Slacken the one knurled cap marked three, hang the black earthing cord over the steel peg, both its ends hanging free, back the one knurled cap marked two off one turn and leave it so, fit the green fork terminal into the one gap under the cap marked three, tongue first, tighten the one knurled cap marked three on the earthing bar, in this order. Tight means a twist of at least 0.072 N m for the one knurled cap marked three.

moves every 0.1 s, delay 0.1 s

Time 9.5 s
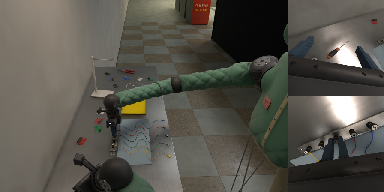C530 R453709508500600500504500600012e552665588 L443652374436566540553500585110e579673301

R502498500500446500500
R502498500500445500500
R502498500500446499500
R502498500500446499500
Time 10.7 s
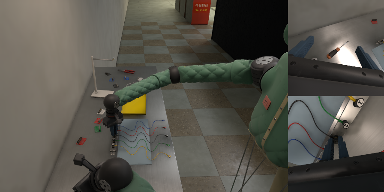C530 R453709508500600500435500424012e549650592 L443652374436566540553500585110e579673301

R501498500500446500500
R501498500500458500510
R501498500500479500500
hold
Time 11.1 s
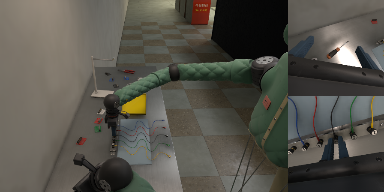C530 R453709508500600500500500400012e548646593 L443652374436566540553500585110e579673301

hold
R501498501500513500500
R502499501500534500500e498512492
R502499501500549500500
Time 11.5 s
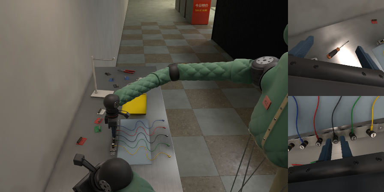C530 R453709508500600500507500400022e548647593 L443652374436566540553500585110e579673301

R501499501500553500500
R500498501500555500500
R501499500500555500500
R501499500500554500500
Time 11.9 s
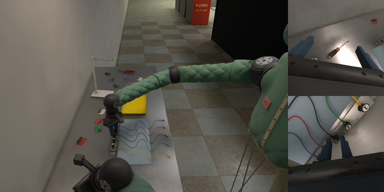C530 R453709508500600500439500421022e549651592 L443651374436566540553500585110e579673301

R501498501500553501500
R502499501500555501500
R501499500500555500500
R501499500500554500500
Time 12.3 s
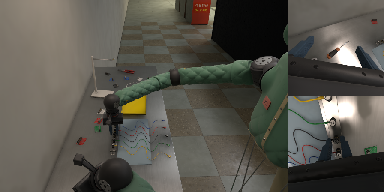C530 R454709508500600500400500501022e550655591 L443652374436566540553500585110e579673301

R501499500500555500500
R501499501500555500500e500516489
R501498501500554500500
R502499501500555500500
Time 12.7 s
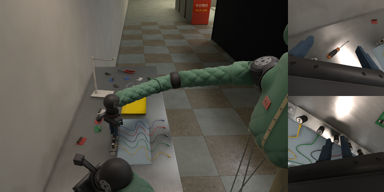C530 R453709508500600500432500573022e551660590 L443652374436566540553500585110e579673301

R501498500501554501500
R501499500501555500500
R501499501500553500500
R501499501500555500500
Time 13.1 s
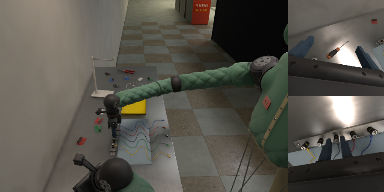C530 R454709508500600500508500600022e552665587 L443652374436566540553500585110e579673301

R501499501500555500500e500519485
R501498500500555500500
R501499500500554500500
R501499501501555500500
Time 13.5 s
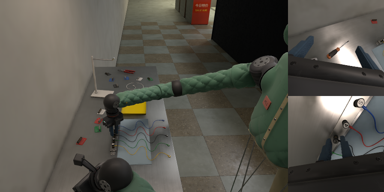C530 R454709508500600500578500563022e554673584 L443652374436566540553500585110e579673301

R501499501501555500500
R501499500500543500500
R501499501500520500500
hold
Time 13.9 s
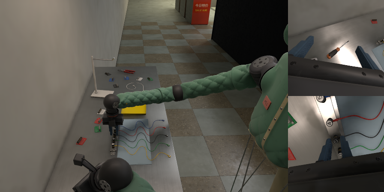C530 R453709508500600500600500491022e555679580 L443652374436566540553500585110e579673301

hold
R501498501500500500477
hold
hold
R501499500
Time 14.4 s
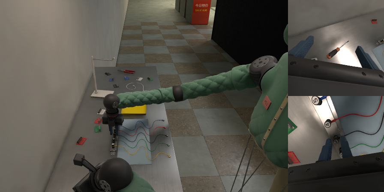C530 R453709508501600500599499487022e555679580 L443652374436566540553500585110e579673301

hold
hold
R501499500500487500500
R501499500500465500500
R501499500499451500500
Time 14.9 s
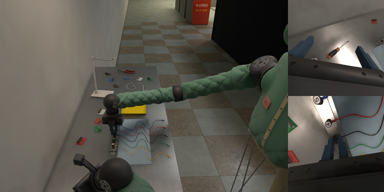C530 R453709508500600500600500494012e555678580 L443652374436566540553500585110e579673301

R502499500499447500500
R502499500500445500500e494488502
R502499500500445500500
R502499500500445500500
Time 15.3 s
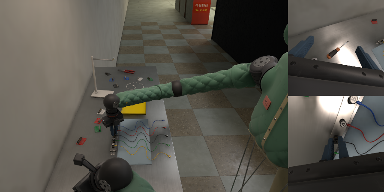C530 R453709508500600500582500558012e553672584 L443652374436566540553500585110e579673301

R502499500500446500500
R502499500500446500500
R502499500500446500500
R502499500500445499500
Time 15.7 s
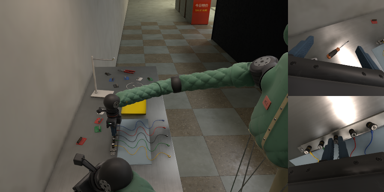C530 R453709508500600500513500599012e552665588 L443652374436566540553500585110e579673301

R502499500500445499500
R502499500500446500500
R502499500500445500500
R502499500500445500500
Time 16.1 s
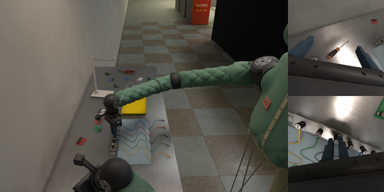C530 R453709508500600500429500570012e551659590 L443652374436566540553500585110e579673301

R502499500500445500500
R502499500500445500500
R502499500500446499500
R501499500500445499500
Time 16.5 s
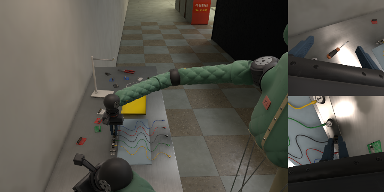C530 R453709508500600500400500506012e550654592 L443652374436566540553500585110e579673301

R501499500500446500500
R501499500500446500500
R501499501500446500500
R501499501500445500500
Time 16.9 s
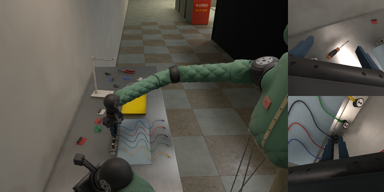C530 R453709508500600500427500431012e549650592 L443652374436566540553500585110e579673301

R501499500500445500500
R501499500500457500510
R501499500500480500500
R501498501500495500500
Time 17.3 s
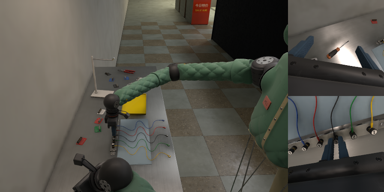C530 R453709508500600500505500400021e548646593 L443652374436566540553500585110e579673301

hold
hold
hold
hold
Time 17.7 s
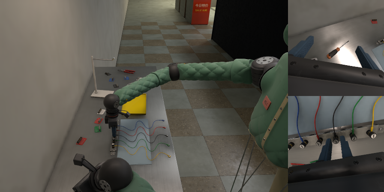C530 R453709508500600500510500400022e548646593 L443652374436566540553500585110e579673301

R501499500
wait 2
R501498501500522500500e497510491
R501498501500545500500
R501500501500553500500
R501499501500552500500
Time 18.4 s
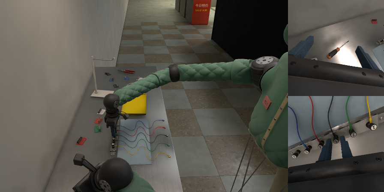C530 R453709508500600500476500403022e549648593 L443652374436566540553500585110e579673301

R501499500500552500500
R502499500500553500500
R501499500500553501500
R501498500500553501500
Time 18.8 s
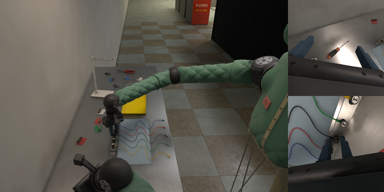C530 R454709508501600500414501449022e550652592 L443652374436566540553500585110e579673301

R502499500500553500500
R501499501500553500500
R500499501500553500500
R501499500500554500500
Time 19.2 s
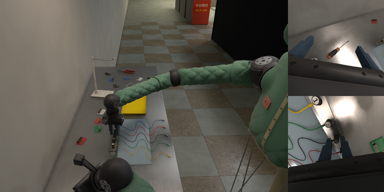C530 R453709508500600500403500525022e550656591 L443652374436566540553500585110e579673301

R501499500500554500500
R501498501500554500500
R502498501500553500500e499517488
R502499501500549501500
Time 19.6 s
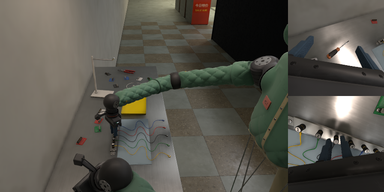C530 R453709508500600500451500587022e551661589 L443652374436566540553500585110e579673301

R502500500500530504500
R502499501500511508500
R503500501500502512500
R505500501499500516500
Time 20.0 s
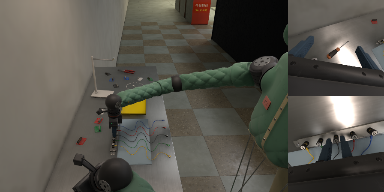C530 R454709508496600500496500600022e554665590 L443652374436566540553500585110e579673301

R505500501499499518500
R505500501499499518497
R504501501499500517500
R503501501499500517500
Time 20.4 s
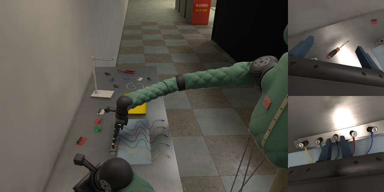C530 R455710508470595499496500600022e562668598 L443651374436565540553500585110e579673301

R503502500499500518500
R504502501499500518497
R504502500499500518500
R503501501499500517500
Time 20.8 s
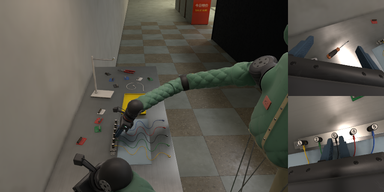C530 R456711509446584498496500600016e570671604 L443652374436566540553500585110e579673301

R502501500499500513500
R502500500500500509500
hold
R501499501500500502500
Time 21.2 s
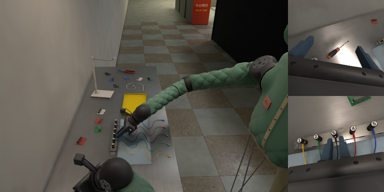C530 R457712508430572498496500600016e576675607 L443651374436566540553500585110e579673301

hold
hold
R501498500500500500483
hold
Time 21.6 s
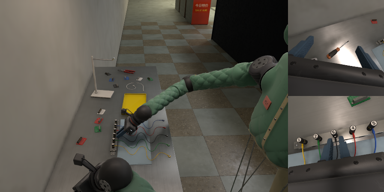C530 R457712509429571498496500600016e577675607 L443652374436566540553500585110e579673301

hold
hold
hold
hold
R506499501
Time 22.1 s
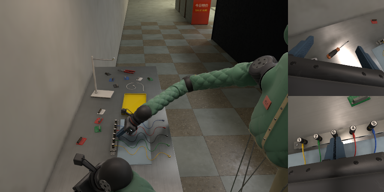C530 R457712509429571498496500600003e577675607 L443652374436566540553500585110e579673301

R512498501
R518496501
R521491501
R521475501500500501500e503491508
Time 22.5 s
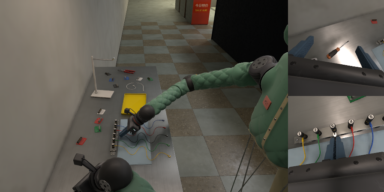C530 R463711509429571498496500600003e579675609 L443652374436566540553500585110e579673301

R520460501500499502500e500485509
R519451501500499502500e499483509
R518450501499500502500e498484507
R518449501499500502500e497483507
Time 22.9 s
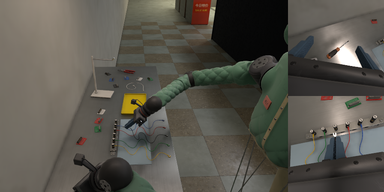C530 R471694509427569497496500600003e582669615 L443651374436566540553500585110e579673301

R519449501500499502500
R518449501500499502500
R518449500500500502500
R519448501500500502500
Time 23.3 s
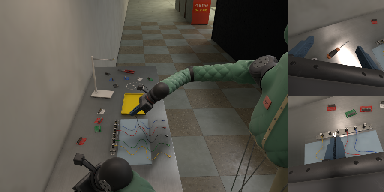C530 R478675509425567496495500600003e582661619 L443652374436566540553500585110e579673301

R519449501500500502500e493481503
R518449501500499502500e492479502
R519449500500499502500e492482501
R519448501500500502500e491483500
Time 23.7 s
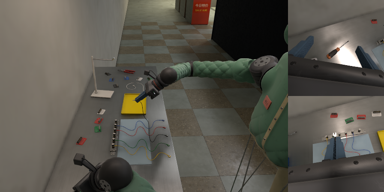C530 R487651510423564495494500600003e580653621 L443652374436566540553500585110e579673301

R519448501500500502500e490482499
R519448501500500502500e490482499
R519448501500499503500e490481497
R519448500e489481498
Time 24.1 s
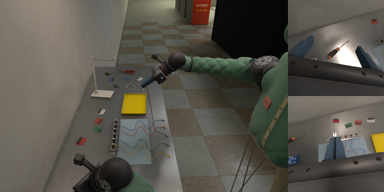C530 R495628510421561495494500600003e577644622 L443651374436566540553500585110e579673301

R518450501500500502500e488482497
R518449501500500502500e487480495
R518452500500500502500
R514463500500500502500
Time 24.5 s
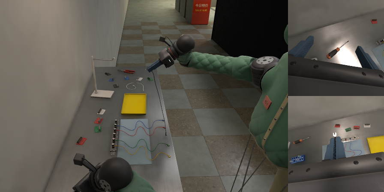C530 R502607511419559495493500600003e573634622 L443651374436566540553500585110e579673301

R510472500
R506485500
hold
hold
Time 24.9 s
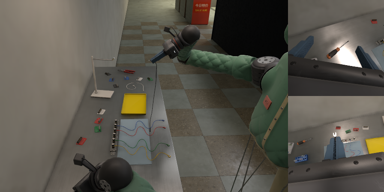C530 R506598510418558495493500600003e570629620 L443652374436566540553500585110e579673301

hold
hold
hold
hold
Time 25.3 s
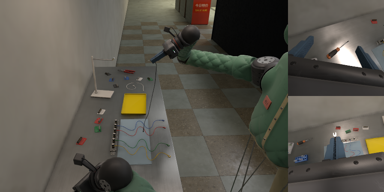C530 R506598510418558495493500600003e570629620 L443652374436566540553500585110e579673301

hold
R502498500
hold
hold
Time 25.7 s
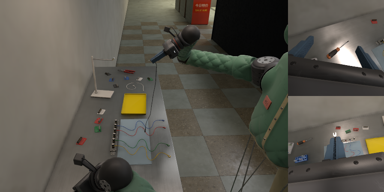C530 R506598510418558495493500600003e570629620 L443652374436566540553500585110e579673301

hold
hold
hold
R493499509
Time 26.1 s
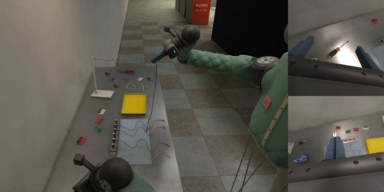C530 R506598510418558495493500600003e570629620 L443652374436566540553500585110e579673301

R484498520500499500500
R475498530
R469497537499499500500
R467497539
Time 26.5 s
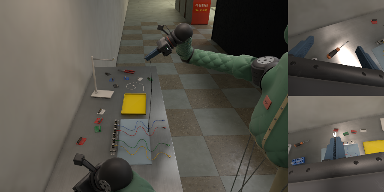C530 R497598520419558494492500600003e576629625 L443651374436566540553500585110e579673301

R465497541500499500500
R465497541e516500510
R465497540
R465497540500499500500
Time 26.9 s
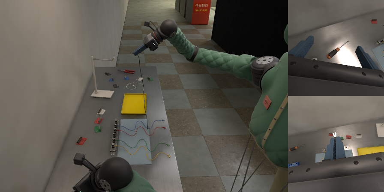C530 R481597538419559493491500600003e585629631 L443651374436566540553500585110e579673301

R465497540
R464497541500499500500
R466497539
R465496539
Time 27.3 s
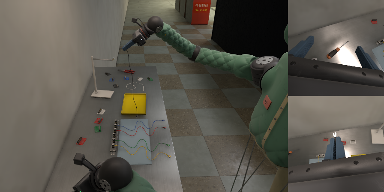C530 R465597556420559491489500599003e589629633 L443651375436566540553500585110e579673301

R465496539500499500500
R465496539
R466496538
R466497538
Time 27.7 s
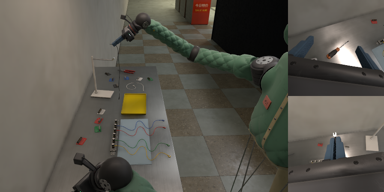C530 R451596572420560490488501599003e588630632 L443651375436566540553500585110e579673301

R465497539501499500500
R465496539
R465495539
R465496538500500500500
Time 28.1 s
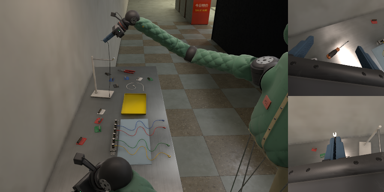C530 R436595590421560489487500599003e582629628 L443651375436566540553500585110e579673301

R465496539500499500500
R465496539
R467496539
R471497543501500500500
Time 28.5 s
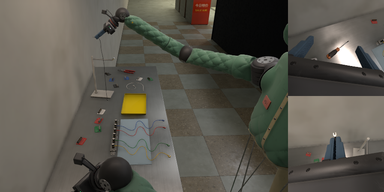C530 R418595610421561488485501599003e572626622 L443651375436566540553500585110e579673301

R478498545
R488498548
R498500551
R506502552
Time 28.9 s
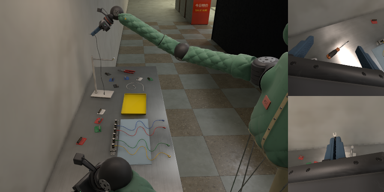C530 R409596628422561488485500599003e564620616 L443652375436566540553500585110e579673301

R510503552
R511507552
R511512548
R511522544
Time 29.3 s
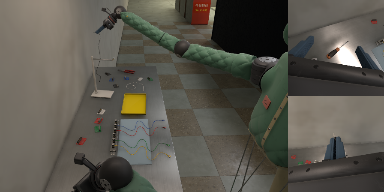C530 R412599655422561488485500599003e564615616 L443651375436566540553500585110e579673301

R511529539
R510536534
R511542530
R510545525
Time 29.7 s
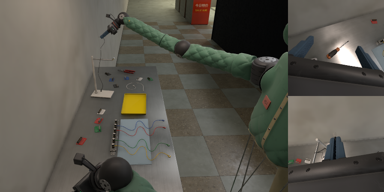C530 R416612670422561488485500599003e565616617 L443651375436566540553500585110e579673301

R510546522
R509548516
R509550510
R507551502
